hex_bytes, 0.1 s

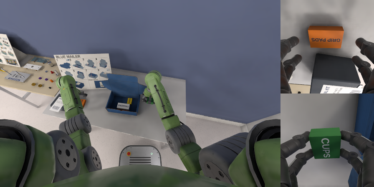R 74 680 369, 1 100 4, -98 1 18, 44, tips 18 -33 146, 18 27 146, -18 28 146, -18 -31 147. L -486 731 381, -21 98 2, -7 0 -100, 97, tips 19 56 147, 18 -57 147, -18 -56 147, -18 56 147. Base. Head 0 58. Camera 786, 0 85 53, 100 0 0

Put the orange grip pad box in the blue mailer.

8189277F77F77D47FDC3E8008008008008008008008008008008008008008008008008008003AA800800800800800800800800800800800800800800800800800
